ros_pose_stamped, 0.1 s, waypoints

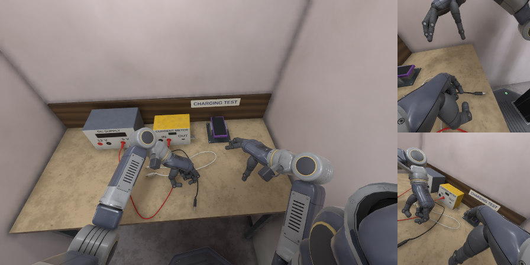R 382 -206 159, 16 34 -93, 96 17 23, 96, tips 15 -12 123, 21 106 124, 4 106 125, -13 107 122, -28 104 102. L 377 -24 59, -46 2 -89, -8 100 6, 11, tips 18 -29 106, 17 -66 108, 7 -44 74, -10 -40 66, -22 -39 59. Base. Camera 109 -16 673, 63 -14 -76, -21 -98 0
right_pose: {position: {x: 0.3816, y: -0.2062, z: 0.1591}, orientation: {x: -0.616, y: -0.764, z: -0.187, w: 0.047}}
right_gripper: {position: 0.0960}
right_thumb: {thumb_x: 0.0149, thumb_y: -0.0120, thumb_z: 0.1231}
right_index: {index_x: 0.0211, index_y: 0.1056, index_z: 0.1242}
right_middle: {middle_x: 0.0039, middle_y: 0.1063, middle_z: 0.1253}
right_ring: {ring_x: -0.0125, ring_y: 0.1067, ring_z: 0.1216}
right_little: {little_x: -0.0281, little_y: 0.1044, little_z: 0.1022}
left_pose: {position: {x: 0.3768, y: -0.0235, z: 0.0594}, orientation: {x: 0.044, y: -0.971, z: -0.020, w: 0.235}}
left_gripper: {position: 0.0108}
left_thumb: {thumb_x: 0.0176, thumb_y: -0.0288, thumb_z: 0.1061}
left_index: {index_x: 0.0175, index_y: -0.0657, index_z: 0.1078}
left_middle: {middle_x: 0.0066, middle_y: -0.0437, middle_z: 0.0738}
left_ring: {ring_x: -0.0100, ring_y: -0.0398, ring_z: 0.0662}
left_little: {little_x: -0.0217, little_y: -0.0388, little_z: 0.0593}
base: {forward: 0.0000, left: 0.0000, turn_left: 0.000}

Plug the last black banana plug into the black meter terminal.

right_pose: {position: {x: 0.3818, y: -0.2066, z: 0.1588}, orientation: {x: -0.615, y: -0.763, z: -0.194, w: 0.047}}
left_pose: {position: {x: 0.3682, y: -0.0330, z: 0.0555}, orientation: {x: -0.023, y: -0.969, z: -0.025, w: 0.244}}
left_gripper: {position: 0.0113}
left_thumb: {thumb_x: 0.0176, thumb_y: -0.0289, thumb_z: 0.1060}
left_index: {index_x: 0.0177, index_y: -0.0664, index_z: 0.1075}
left_middle: {middle_x: 0.0066, middle_y: -0.0435, middle_z: 0.0737}
left_ring: {ring_x: -0.0100, ring_y: -0.0397, ring_z: 0.0663}
left_little: {little_x: -0.0210, little_y: -0.0399, little_z: 0.0580}
base: {forward: 0.0002, left: -0.0001, turn_left: 0.000}
